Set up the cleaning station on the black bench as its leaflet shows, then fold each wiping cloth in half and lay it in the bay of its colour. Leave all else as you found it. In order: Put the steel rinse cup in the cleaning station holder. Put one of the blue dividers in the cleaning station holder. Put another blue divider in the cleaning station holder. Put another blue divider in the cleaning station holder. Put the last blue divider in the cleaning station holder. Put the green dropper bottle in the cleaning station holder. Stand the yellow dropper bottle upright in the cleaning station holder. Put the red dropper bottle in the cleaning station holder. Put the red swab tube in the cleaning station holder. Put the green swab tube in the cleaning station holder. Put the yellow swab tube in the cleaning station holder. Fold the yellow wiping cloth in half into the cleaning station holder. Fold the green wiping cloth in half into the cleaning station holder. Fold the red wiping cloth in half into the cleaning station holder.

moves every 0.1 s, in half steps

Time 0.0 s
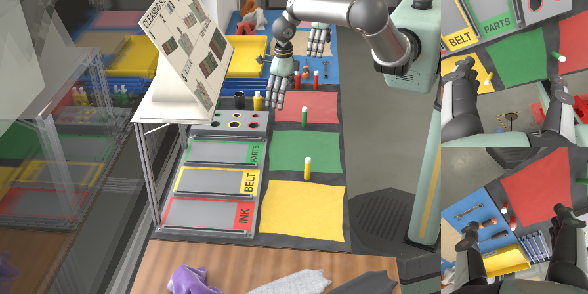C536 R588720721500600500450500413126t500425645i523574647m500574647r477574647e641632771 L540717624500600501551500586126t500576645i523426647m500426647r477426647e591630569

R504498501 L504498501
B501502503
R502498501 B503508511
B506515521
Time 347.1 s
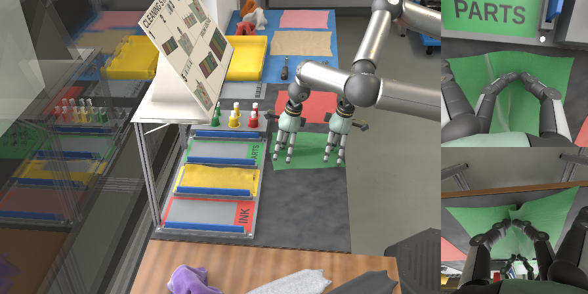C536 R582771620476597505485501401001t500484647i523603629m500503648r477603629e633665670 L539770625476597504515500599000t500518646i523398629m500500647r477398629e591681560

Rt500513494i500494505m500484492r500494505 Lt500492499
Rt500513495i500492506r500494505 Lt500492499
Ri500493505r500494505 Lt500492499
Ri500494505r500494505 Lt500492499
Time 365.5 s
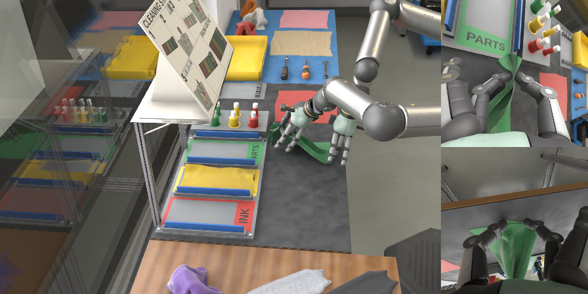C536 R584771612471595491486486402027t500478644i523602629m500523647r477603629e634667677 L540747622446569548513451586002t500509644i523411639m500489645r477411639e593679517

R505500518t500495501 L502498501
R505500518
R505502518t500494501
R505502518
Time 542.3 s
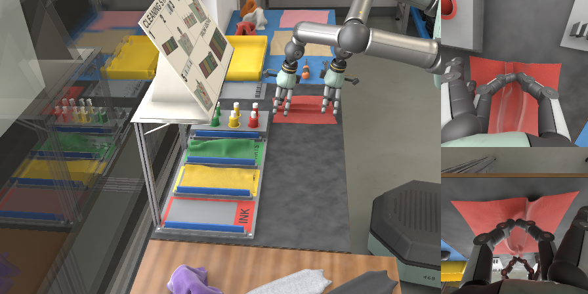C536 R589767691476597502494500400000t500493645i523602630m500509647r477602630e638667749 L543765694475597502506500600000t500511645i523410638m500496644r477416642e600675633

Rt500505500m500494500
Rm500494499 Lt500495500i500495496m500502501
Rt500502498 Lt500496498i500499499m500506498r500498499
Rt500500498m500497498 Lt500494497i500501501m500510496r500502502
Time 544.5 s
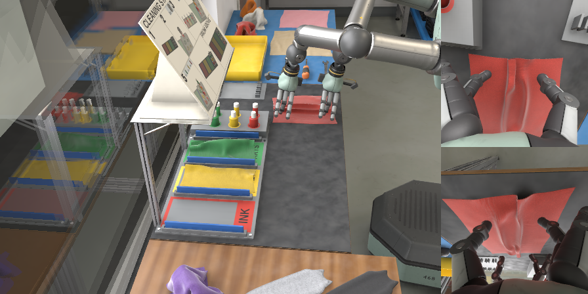C536 R587768687476597509489507401083t500449645i523603629m500549647r477602629e637668739 L545766692477597510510493599082t500551645i523398629m500451647r477398629e599675625

R500512494506506500500 L508514494506506500500m500499500
R501510496504504499500 L506512495504504499500
R502508499502502499500 L504508499
R502502501502502501500 L504502501502502501500
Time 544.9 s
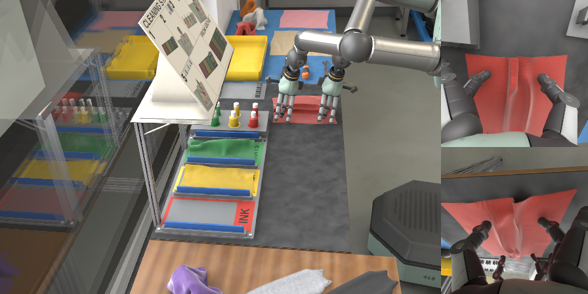C536 R586771686478597513487510401083t500449645i523603629m500550647r477602629e636670734 L545769691478597513513490599083t500551645i523398629m500450647r477398629e599677622

hold
R502498501
hold
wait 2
R503498503
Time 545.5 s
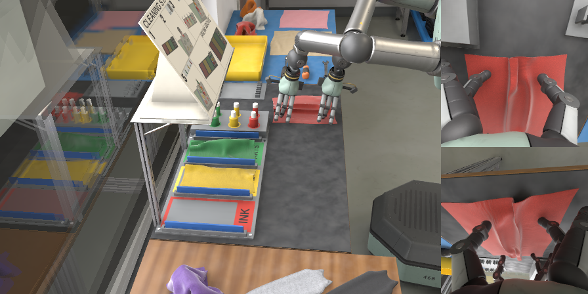C536 R586771686477596514486511402083t500449645i523603629m500550647r477602629e636670733 L545768691477596514514489598083t500551645i523398629m500450647r477398629e599677621

hold
L503498503
hold
hold
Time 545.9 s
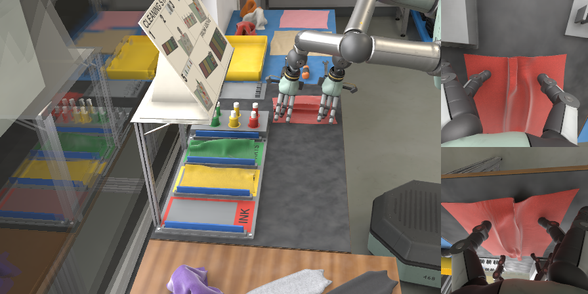C536 R586771686477596514486511402083t500449645i523603629m500550647r477602629e636670734 L546768691477596514514489598083t500551645i523398629m500450647r477398629e599677621

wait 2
R502502501 L502500501
L502502501
R503504503 L502502501
L502502501
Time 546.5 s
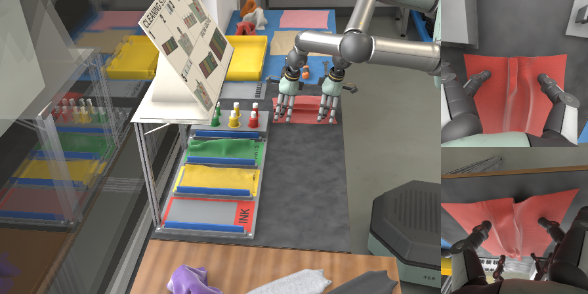C536 R586771686477596513486510401084t500449645i523603629m500550646r477602629e636670734 L546769691477596514514489598083t500551645i523398629m500450646r477398629e599677621

hold
hold
R502502499 L501502498
R502502494 L500502492
R501502490 L502502488
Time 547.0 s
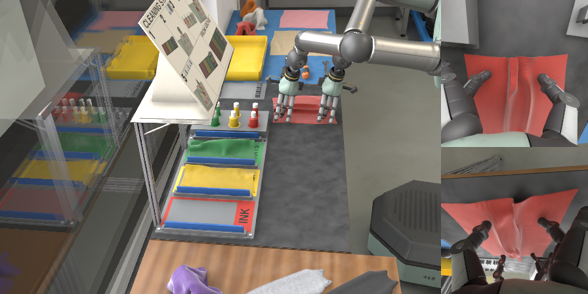C536 R586771686477596513486510401082t500449645i523603629m500549646r477602629e636670733 L545769691477596513514490599081t500551645i523398629m500452646r477398629e599677621

R502502488 L500502487
R502502486m500504501 L500502487m500495501
R502502486m500506501 L500502487
R502502486m500508500 L500502485m500492500
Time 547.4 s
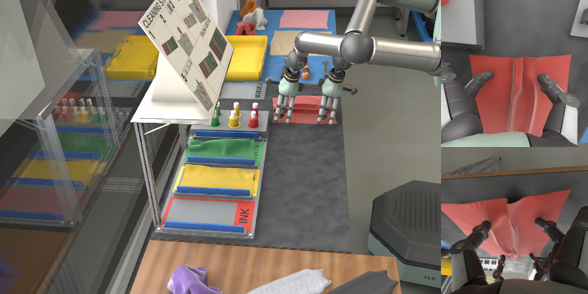C536 R586771684477596513486510402078t500449645i523603629m500544647r477602629e636671731 L545769689477596514514489598078t500551645i523398629m500455647r477398629e599677619

R504504487m500510500 L500502485m500491500
R502504486m500511500 L500502485m500490500
R502502486m500512500 L500502485
R502502486m500513499 L500504485m500491499
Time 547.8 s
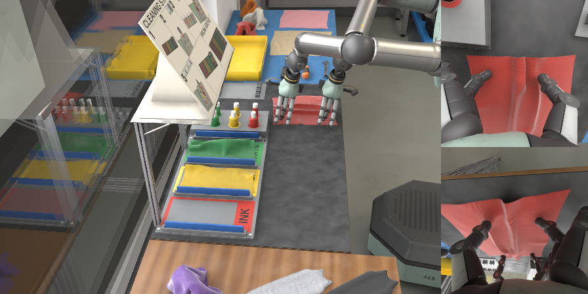C536 R586771681477596513486510402080t500449645i523603629m500546647r477602629e636671729 L545769686477596514514489598082t500552645i523398629m500452647r477398629e599677617

R502504486m500513499 L500504485
R504504489 L500502487m500491499
hold
Rm500510499
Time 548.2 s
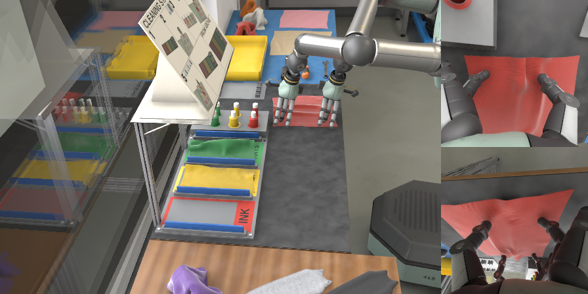C536 R586771679477596513486510402083t500449645i523603629m500549647r477602629e636672727 L544769684477596513514489598085t500551645i523398629m500448646r477398629e599677615

R503502497m500511499 L502502499
hold
Lm500496500
Rm500506500
Lm500497500
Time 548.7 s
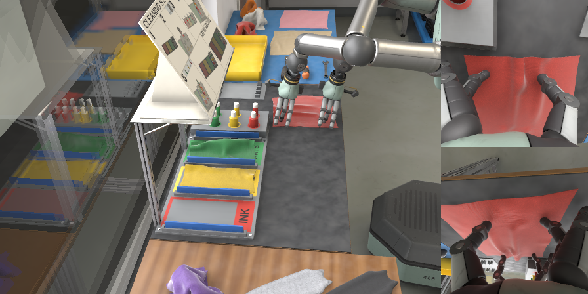C536 R586771679477596513486510402087t500449645i523603629m500553646r477602629e636672727 L544769684477596513514490598085t500551645i523398629m500448646r477398629e599677615

R503502497m500505500 L502502494
Rm500504500 L501502490
R502504494m500504500 L502504488m500497500
Rm500504500 L502504488
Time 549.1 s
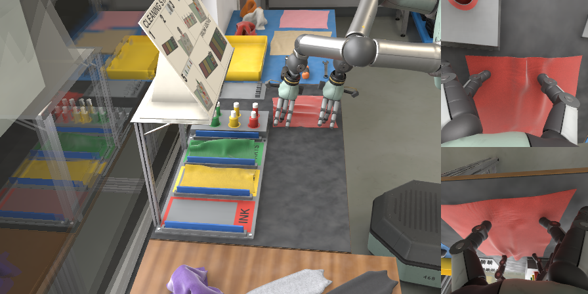C536 R586771679477596513486510401085t500449645i523603629m500551647r477602629e636672727 L544769683477596514514489598083t500551645i523398629m500450646r477398629e599677614

R503502497m500504500 L502502488m500496501
R501502496 L500502487
R502502494m500504500 L500504487
L500504485m500494500
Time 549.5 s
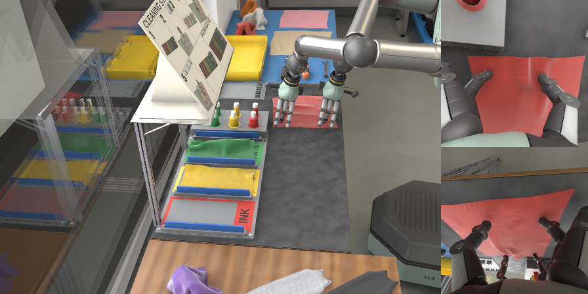C536 R586771678477596513486510401085t500448645i523603629m500551647r477602629e637672726 L544769681477596514514489598080t500551645i523398629m500453647r477398629e600677612

R503504497 L500504485
R504504495m500504500 L500504487m500491499
hold
Lm500490499
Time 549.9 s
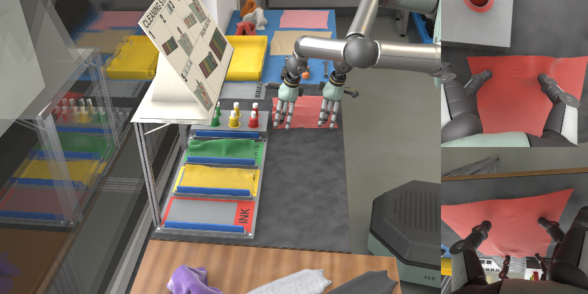C536 R586771678477596513486510402083t500448645i523603629m500549647r477602629e637672726 L544769679477596513514490598082t500552645i523398629m500452647r477398629e600677611

hold
Lm500491499
Lm500491499
hold
hold
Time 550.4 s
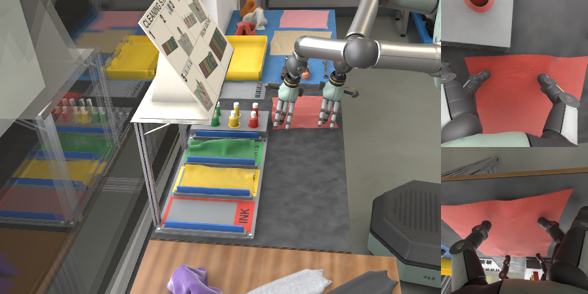C536 R586771678477596513486510402083t500448645i523603629m500549647r477602629e637672726 L544769679477596513514490598085t500551645i523398629m500449646r477398629e600677611

Rm500506500
R504502499t500503500m500498500 L502500499500498500500t500496500m500503500
R504498501498498499500t500505500m500496500 L502498501498498499500t500495500m500506500
R505496506496496499500m500495500 L502494507496498499500
R507492511496496499500m500495500 L502490513496496501500m500506501
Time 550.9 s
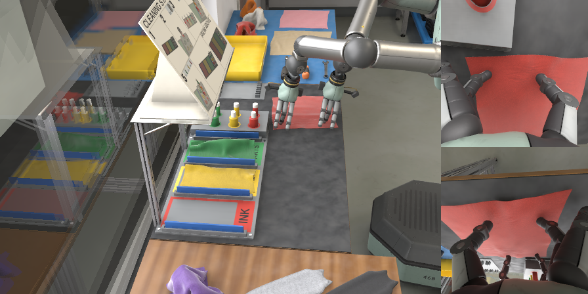C536 R586771677477597511488509401077t500452645i523603629m500546647r477602629e636672728 L544769679478597512513491599077t500548645i523398629m500453646r477398629e600677612

R505490516496496501500t500502500m500496500 L500490519496496501500m500505501
R507494519496496501500t500502500m500497500 L500494521496496501500t500499500
R507498519496496501500t500502500 L500500521494496500500t500498500
R505500518496496501500t500503500 L500500521494496500500t500497500m500501500
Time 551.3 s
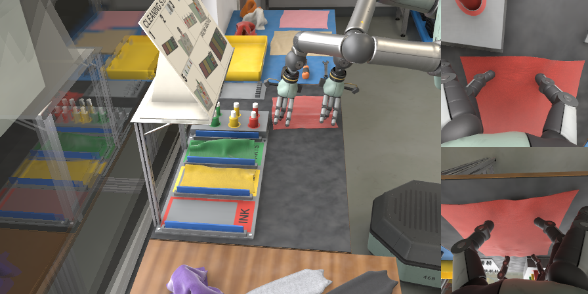C536 R587770681477597508490505401071t500454645i523603629m500543647r477602629e636670734 L543768683477597507509495599071t500547645i523398629m500457647r477398629e599676619

R507502519496496501500t500502500i500499501m500494500r500499501 L499500523496496501500t500498500m500505499r500501501
R506502521496496499500t500501500i500499500m500499500r500501500 L501502523495496503500t500499500m500501500r500499500
R505502518496496499500t500501500m500501500 L500504521t500498500m500502500
R505506516i500501499 L499504516496498501500t500499500m500498500
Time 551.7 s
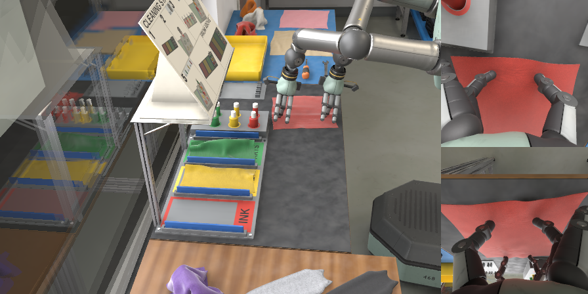C536 R588770685477597504494502400068t500455645i523600632m500540647r477603629e636671741 L543769688476597503507498600067t500545645i523398629m500460647r477397629e599677626

R505508512498498501500i500502498 L500506513t500499500
R504506507t500501500 L501506509
Ri500504496 L503502503500498500500
R502500501i500503498
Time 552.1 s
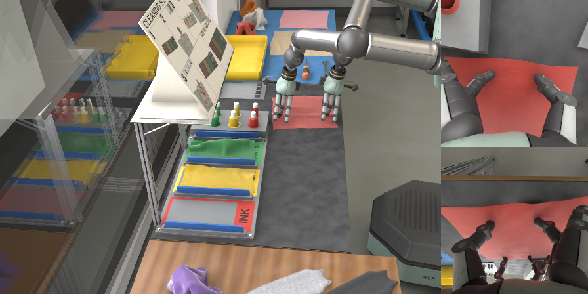C536 R588772687476597503494501400069t500456645i523599633m500542647r477603629e636671744 L542770689476597502506500600068t500544645i523398629m500458646r477398630e599678630

L502500501
Ri500504497
hold
R501502502i500501499 L502500501
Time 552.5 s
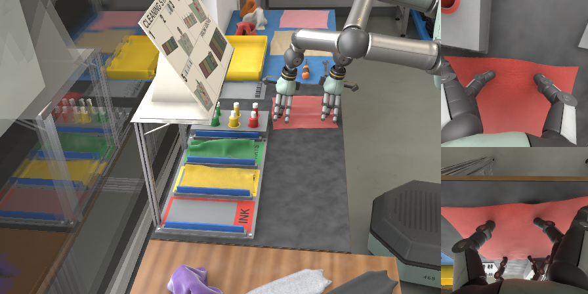C536 R588772687476597502494501400068t500456645i523602630m500542646r477603629e636671744 L542770689476597502505500600068t500544645i523398629m500458646r477399630e599678630

R501504502 L502504501
R501506502 L502506501
Ri500502498 L502506501
L502508501
R502508501
hold
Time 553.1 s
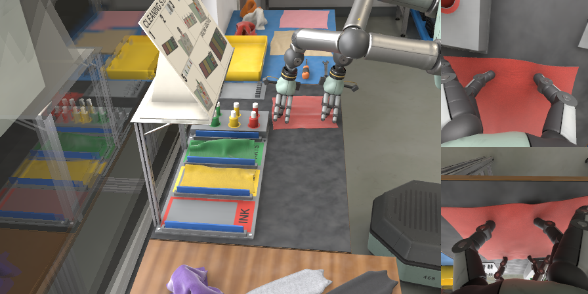C536 R588772687476597502494501400068t500456645i523601631m500542646r477603629e636672744 L542770689476597502505500600068t500544645i523398629m500458646r477399630e599678630

Rt500501500m500501501 Lm500501501
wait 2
R503508505t500504500i500502498m500496501 L501508502t500496500m500504500
R502508507t500507500m500493501 L503508505500500500500t500493500m500507500
R502508507t500510500m500489500 L503510505t500490500m500511500
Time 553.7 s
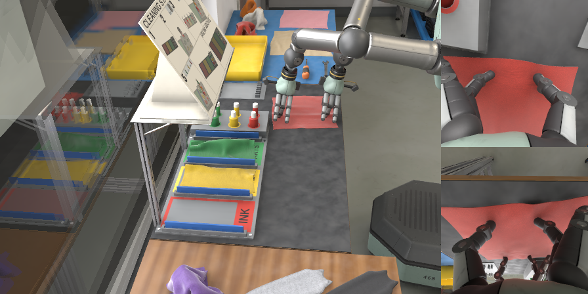C536 R588772687476597502495501400068t500457645i523600631m500543646r477603629e636672744 L542770690476597501505500600067t500542645i523398629m500457646r477399630e599678631

R502510507t500501500m500498500 L503510505t500489500m500512500
R501510509t500504500i500501499m500492500r500498502 L503510505t500499500m500502500r500499499
R501510509t500507499i500498502m500486499r500494505 L503510505t500495500i500501501m500507500r500500499
R503510511t500507499i500495504m500484498r500494505 L503512505t500492499i500504504m500513499r500503503
